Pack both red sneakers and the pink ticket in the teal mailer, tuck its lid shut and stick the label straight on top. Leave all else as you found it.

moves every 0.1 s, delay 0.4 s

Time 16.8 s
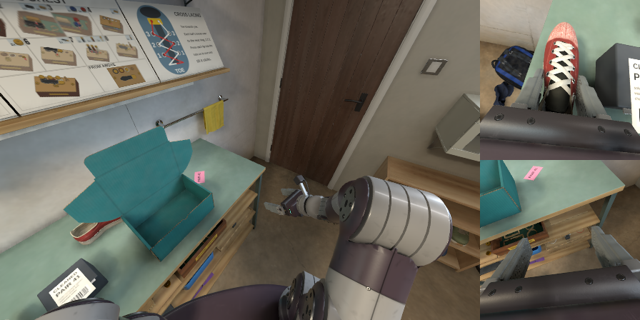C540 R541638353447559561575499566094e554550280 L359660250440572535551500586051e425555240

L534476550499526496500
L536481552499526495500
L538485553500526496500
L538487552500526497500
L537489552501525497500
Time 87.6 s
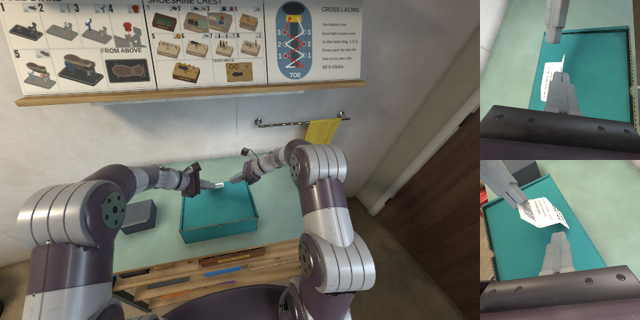C540 R496634373424565509511499599000e545557312 L477632361564566540519537409000e450554281

R467511492 L501514492
R466511492 L501514493
R469510493500500500500 L501514494
R477509494 L500511496
R486508495 L500505497
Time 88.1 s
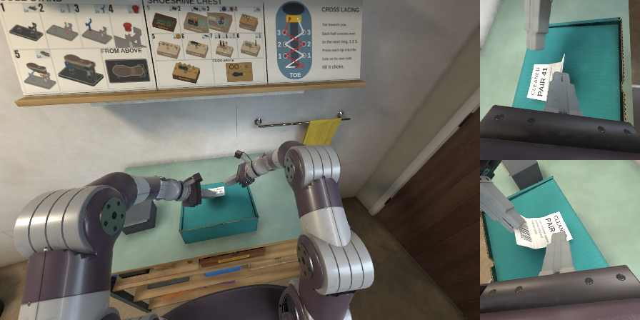C540 R486638370424565509511500599000e540558312 L478639356564566540519537409000e450555281

R494508497
R498508497
R500509498
R500509498
R500506498
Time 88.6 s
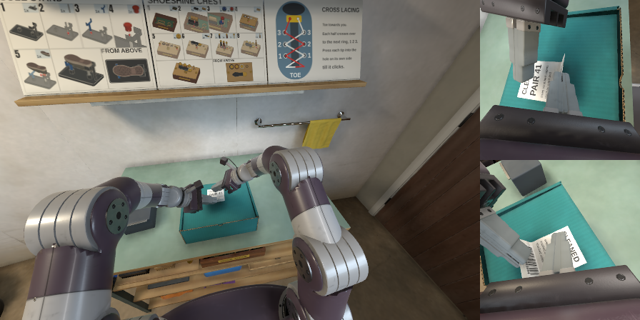C540 R476643368424565509511500599000e535561313 L479644354564566540519537409000e450557282

hold
R501502499
hold
hold
L500499500500500500516
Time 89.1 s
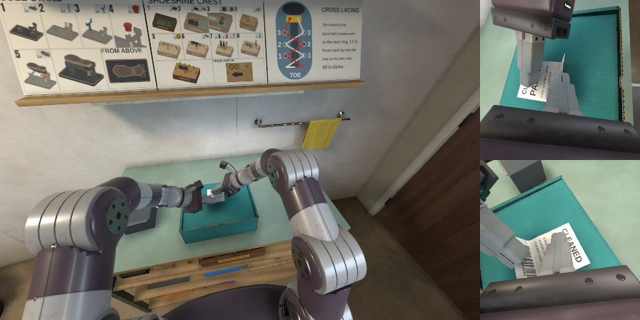C540 R476646368424564509511499599000e534562315 L479644354563566540519537409000e450557282

hold
hold
hold
hold
hold
L501499495
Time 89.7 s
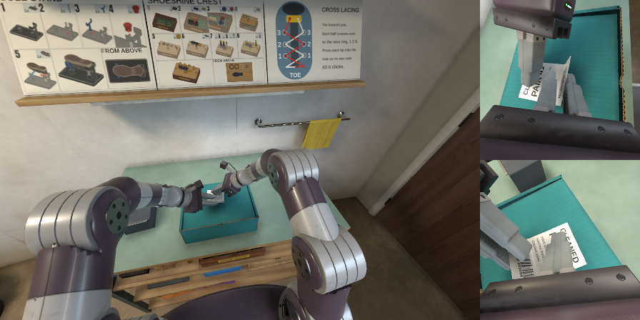C540 R476647368424564509511499599000e534563315 L479644354563566540519537409016e450557282

L502500489
L503500485
L503500484
L503500484
L502499484
L497492484e500492487
L488481484
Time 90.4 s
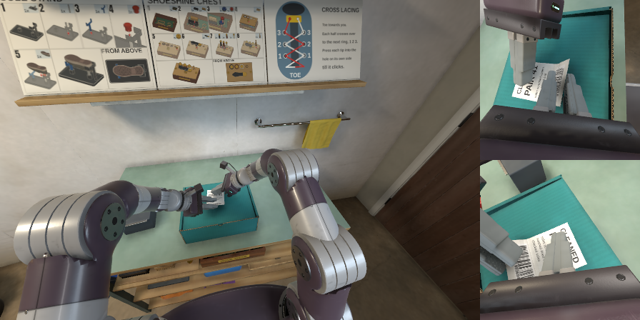C540 R476647368424564509511499599000e534563315 L480644349563566540519537409016e451556278

R501501493 L480471483500500500500
R503501481 L474464482
R505502473 L475464484
R505502472 L481472487
R505503471 L488482492
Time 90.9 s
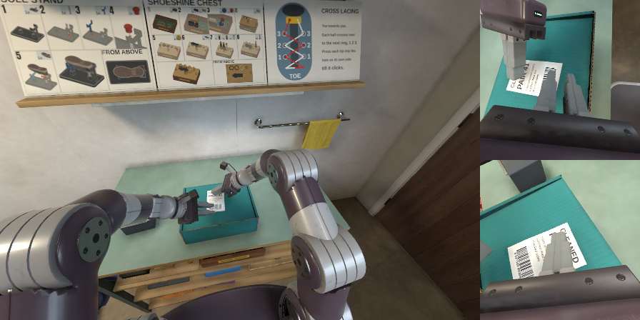C540 R476648367424564509511500599000e534563314 L475637340563566541519537409016e451551268

R505502472
R497502477
R482501485 L500499500
R478501497
R485500513
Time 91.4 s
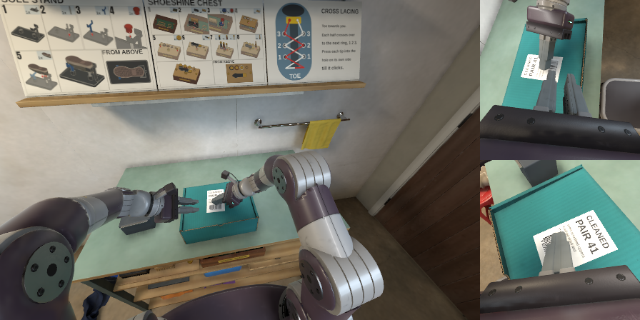C540 R479648353424564509511499599000e536558306 L466625335563566541519537409016e451547259

R492500523
R495500527
R495500527
R495500526
R495500526
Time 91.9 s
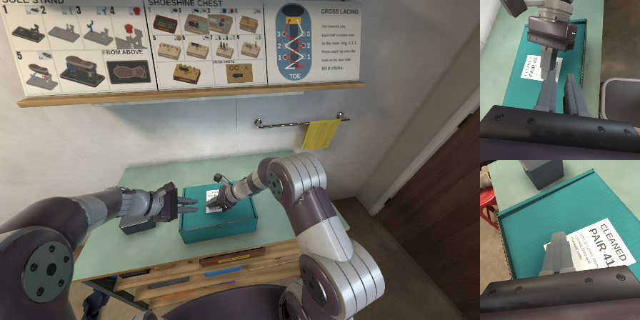C540 R471648354424565508511500599000e532559307 L466625335563566540519537409016e451547259

R496500527
R504500522
R518500514
R529501508
R533501506
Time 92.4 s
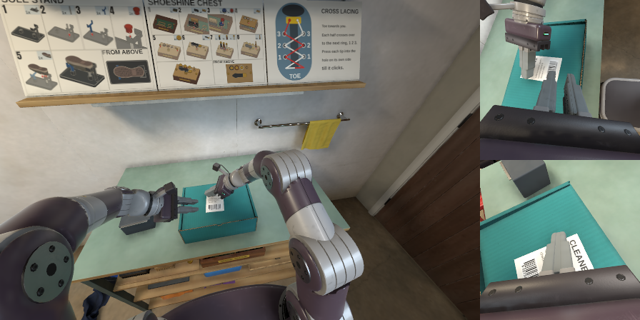C540 R468647368424565508511500599000e530564316 L466625335563566540519537409016e451547259

R528501498
R517502485
R509502475
R506502471
R505502471
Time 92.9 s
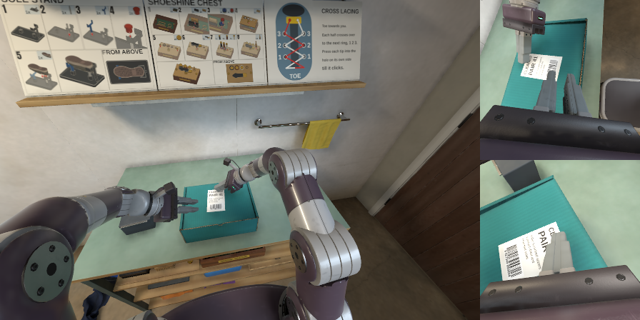C540 R481647373424564509511499599000e537565318 L466625335563566540519537409016e451547259

R505502471
R505502471
R505502472
R505501477
R504499486
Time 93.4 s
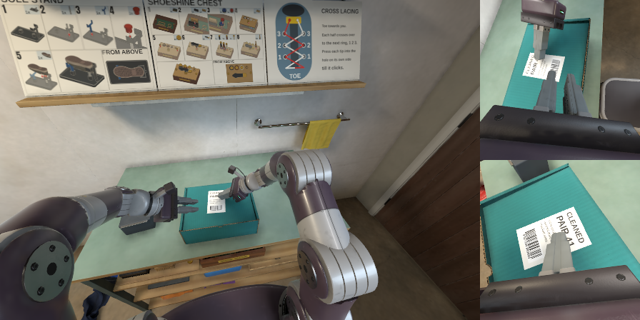C540 R485648359424564509511499599000e539559310 L466625335563566540519537409016e451547259

R505491495
R508480500
R509479501
R505489500
hold
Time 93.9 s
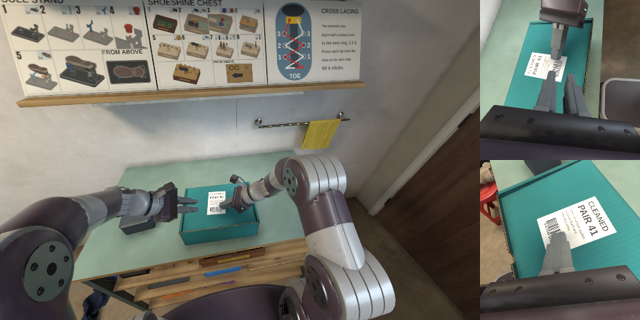C540 R487647350424565509511500599000e540556303 L466625335563566540519537409016e451547259

hold
hold
R511492501500501500540e500501500 L493494498500500500540e498495501
R525486503500501500540 L483488495500499500540
R541486504500502500540 L471487491498496498540
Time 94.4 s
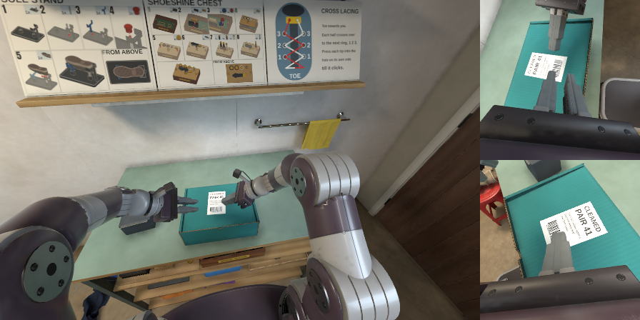C540 R489642350424565509511500599000e542553300 L466625335563566540519537409016e451547259

R554488505500503500540 L462487487496494497537
R560490505500504500540 L456489485496492496500
R562492505500505499513 L453490485495490496500
R562492505500504499500 L454491485494490496500
R557493505500504499500 L460492486495492497500
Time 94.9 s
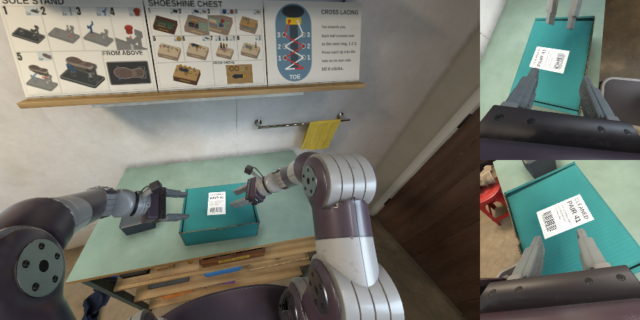C540 R506637353424564511514500599081e549552298 L454620331563565542525534409094e450546258

R545494504 L469494489496494498500
R532496502499502500500 L478496492497495498500
R517498501 L488498496
hold
L500500499
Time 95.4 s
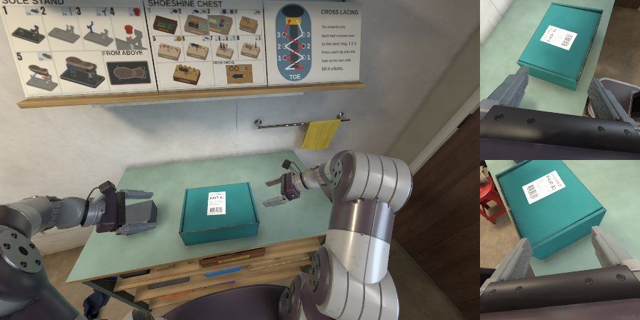C540 R536633356425564517522499598094e560552297 L432616323561565546541524412094e444545258

hold
hold
hold
hold
hold
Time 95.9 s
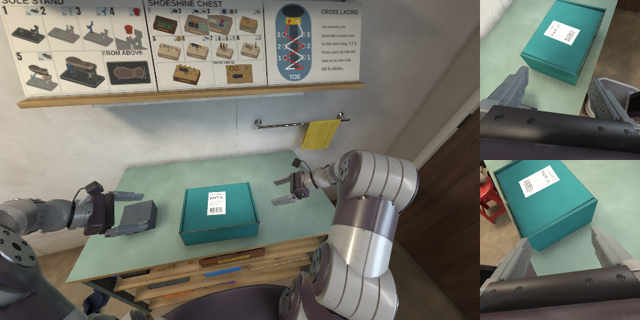C540 R540632356426564517523500597094e562552298 L429616323560565547544523413094e443546259

hold
hold
hold
hold
hold
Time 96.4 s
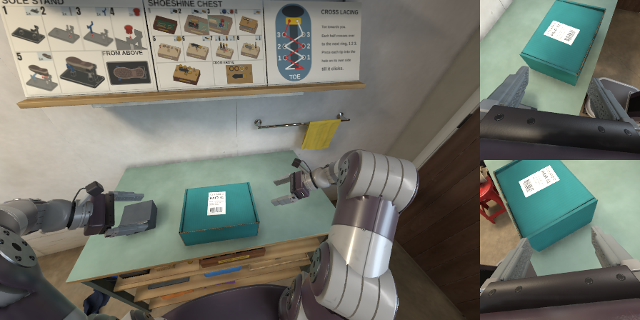C540 R540632356426565517523500597094e562552298 L429616323560565547544523413094e443546259

hold
hold
hold
hold
hold
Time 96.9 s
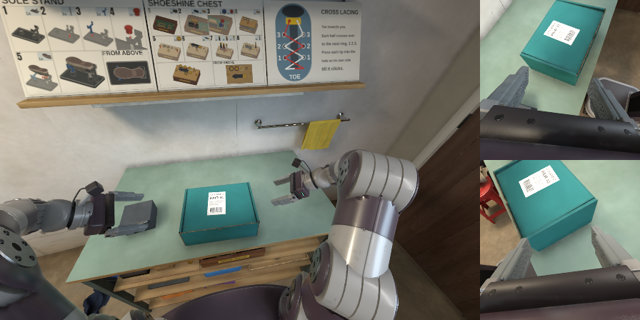C540 R540632356426565517523500597094e562552298 L429616323560565547544523413094e443546259

done
